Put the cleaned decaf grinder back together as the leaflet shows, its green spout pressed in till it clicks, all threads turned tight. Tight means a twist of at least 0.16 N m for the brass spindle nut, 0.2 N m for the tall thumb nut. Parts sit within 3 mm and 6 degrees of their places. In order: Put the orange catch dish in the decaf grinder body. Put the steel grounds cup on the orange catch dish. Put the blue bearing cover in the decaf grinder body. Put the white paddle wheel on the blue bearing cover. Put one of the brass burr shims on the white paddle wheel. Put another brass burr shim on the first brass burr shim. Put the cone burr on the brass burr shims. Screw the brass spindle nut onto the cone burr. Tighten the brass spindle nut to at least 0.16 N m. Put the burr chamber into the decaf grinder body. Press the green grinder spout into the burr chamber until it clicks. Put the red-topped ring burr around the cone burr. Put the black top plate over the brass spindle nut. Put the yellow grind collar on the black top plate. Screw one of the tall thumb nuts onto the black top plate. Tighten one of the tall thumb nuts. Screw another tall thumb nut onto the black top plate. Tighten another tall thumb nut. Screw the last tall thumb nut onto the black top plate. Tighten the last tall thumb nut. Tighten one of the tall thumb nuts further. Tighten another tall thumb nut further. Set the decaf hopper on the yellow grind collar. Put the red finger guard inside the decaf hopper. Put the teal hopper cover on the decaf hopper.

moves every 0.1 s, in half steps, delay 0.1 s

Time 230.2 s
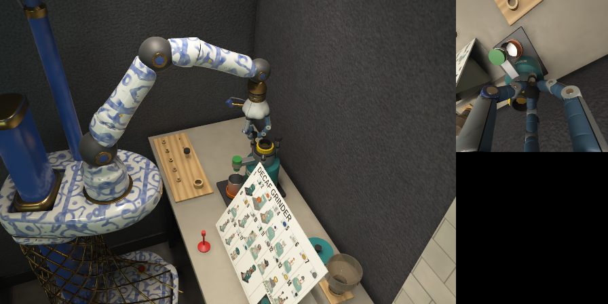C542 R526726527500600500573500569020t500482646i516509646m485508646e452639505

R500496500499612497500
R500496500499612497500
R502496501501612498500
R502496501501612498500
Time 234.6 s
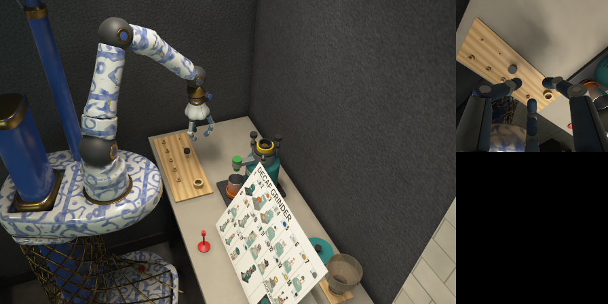C542 R472751554500600500561500421040t500472647i525514647m476514646e422634522

R454566522501428503500
R468556515502446501500
R481542507502466501500
R492522502
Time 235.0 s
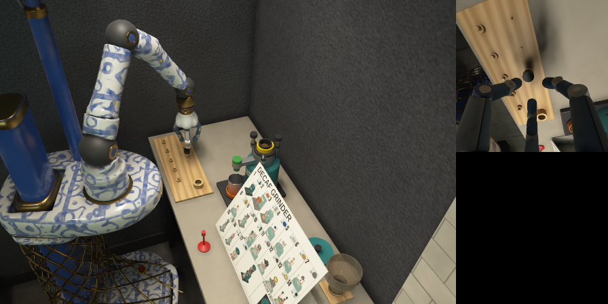C542 R463765559500600500592500460040t500472647i525514647m476514646e424638527

R499508502500496500500
hold
R500498500
R501500498
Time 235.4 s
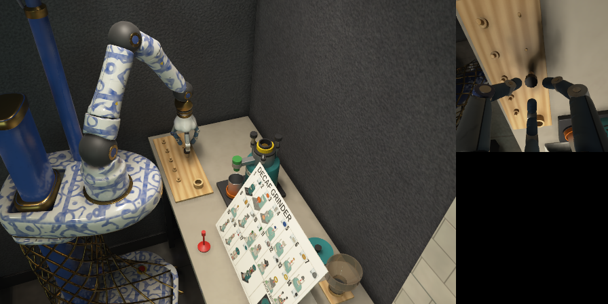C542 R461768559500600500594500467040t500472647i525514647m476514646e426639529

R498510499
R496522499
R498526499
R500526500
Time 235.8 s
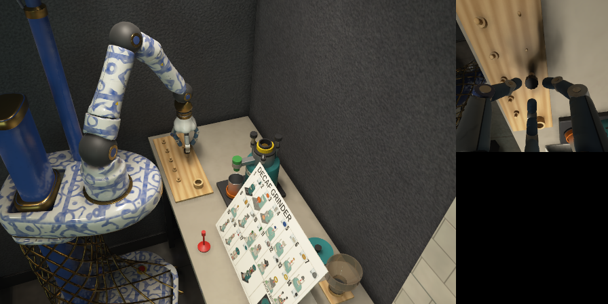C542 R461770559500600500594500467040t500472647i525514647m476514646e426640530

R500522500
R500518500
R501510498
R500504500
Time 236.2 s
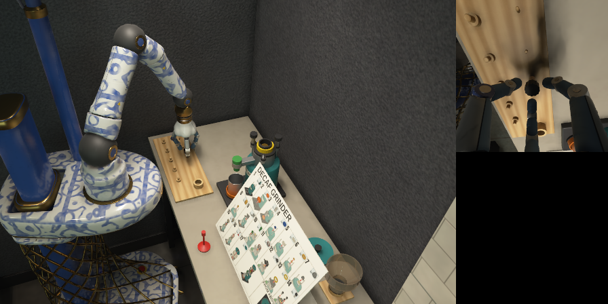C542 R461775559500600500594500467040t500472647i525514647m476514646e429643532

hold
hold
Rt500503500i497498500m502499500
Rt500505500i495497500m504498500
hold
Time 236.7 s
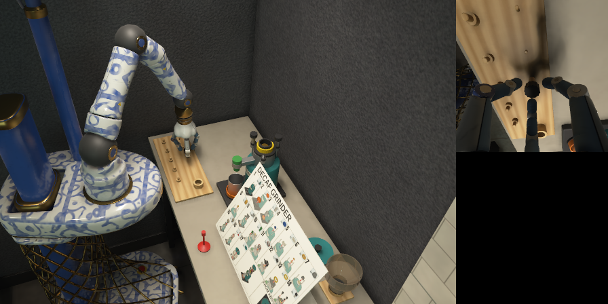C542 R461776559500600500594500467038t500473647i524514647m477514646e429644532

Rt500505500i495497500m504498500
Rt500505500i495497500m504498500
Rt500505500i495497500m504498500
Rt500505500i495497499m504498500
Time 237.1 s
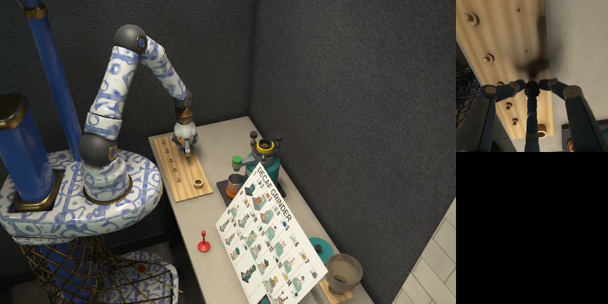C542 R461776559500600500594500467026t500479647i518511647m481511646e429644532

Rt500499500i499500499m504497500
Rt500503499i496497498m502498499
Rt500508497i489493495m508495496
Rt500512495i486492493m511494494
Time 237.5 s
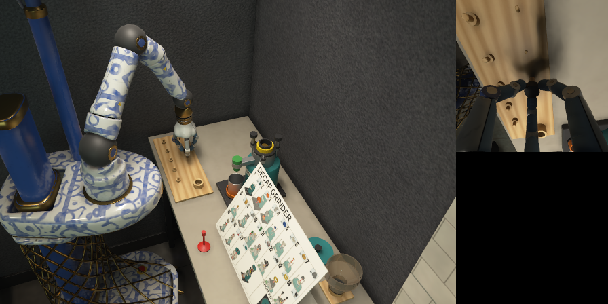C542 R461776559500600500594500467024t500480647i518510647m483510647e429644532

hold
R501496498i488492494
R501478498t500509496
R501456498m511494494
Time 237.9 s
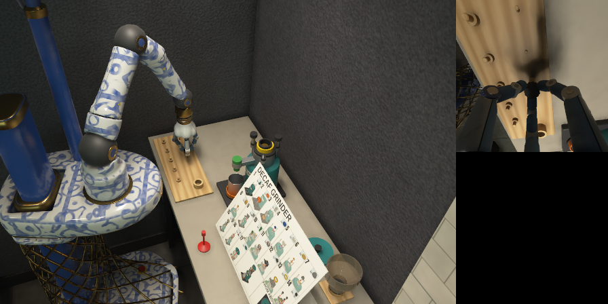C542 R461775559500600500594500467022t500482647i516510647m483510646e429643532

R509444494500494500500
R518440488500484500500t500510496i487492494m512494494
R531438478499468502500t500511495i485491492m513493493
R540438469499452502500t500513494i484490491m515492492
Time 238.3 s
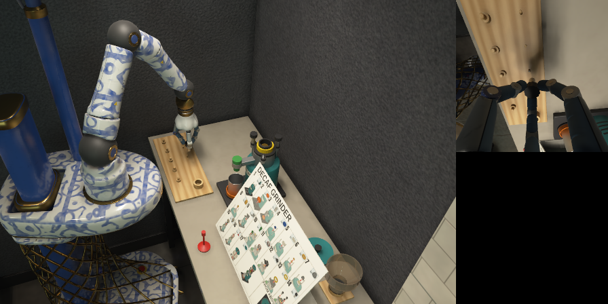C542 R464763557500600500597500475022t500481647i516510647m484510646e426637526

R546440466499434502500i483489491m515491492e509474453
R549442465498422499500
R550446464498416499500
R554448461499414502500
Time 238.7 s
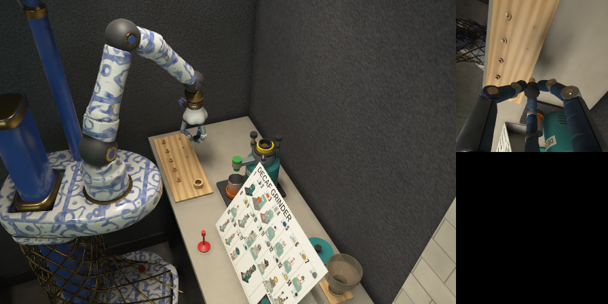C542 R474751550500600500597500525021t500482647i516509647m484510646e428632515

R554448461499412502500
R554450461497412501500
R554450461498412499500
R555452460500412500500
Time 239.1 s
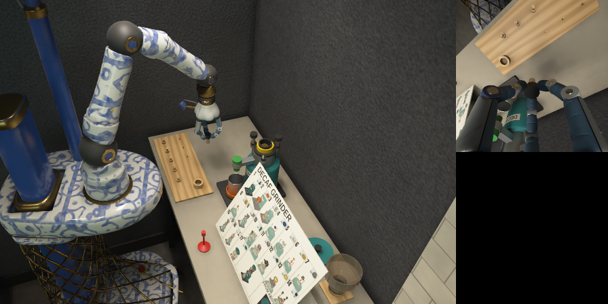C542 R485740542500600500563500578021t500482647i516509647m484509646e432629506

R555452460499412502500
R555454460497412501500
R558456459498412499500
R557456456500412500500
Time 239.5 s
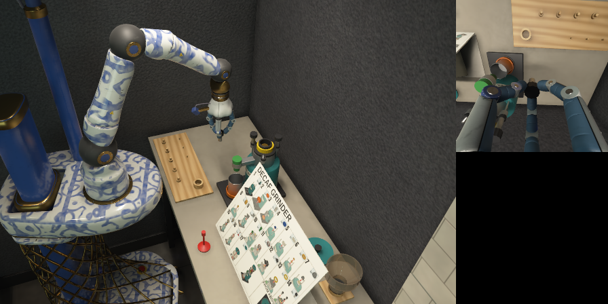C542 R497730533500600500504500600021t500482647i516509647m484509646e435628499

R557458456499412502500
R559460458499412502500
R559462458500412500500e525508488
R560464456498412499500
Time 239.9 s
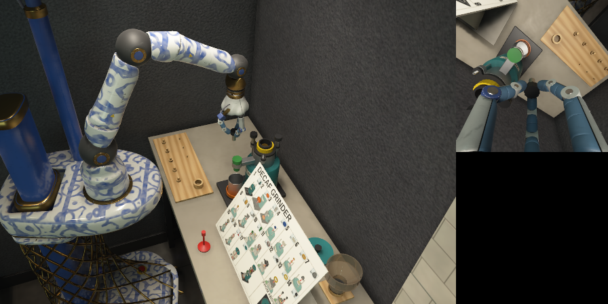C542 R510721524499600500443500582021t500482647i516509647m484509646e440629494

R560468456498412499500
R563472455500412500500
R564478454500416500500
R561488454500420500500
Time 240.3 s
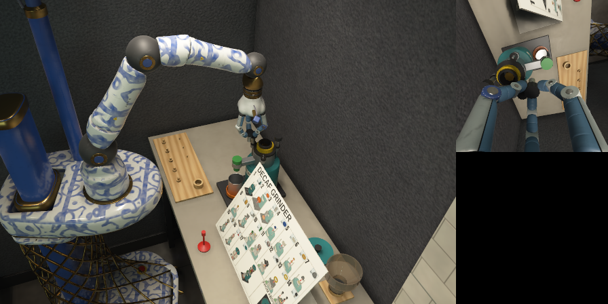C542 R523714515500600500405500532021t500482647i516509647m484509646e447632491

R552506460500434500500
R541522470500452500500
R523532484499472497500
R510534492499486497500
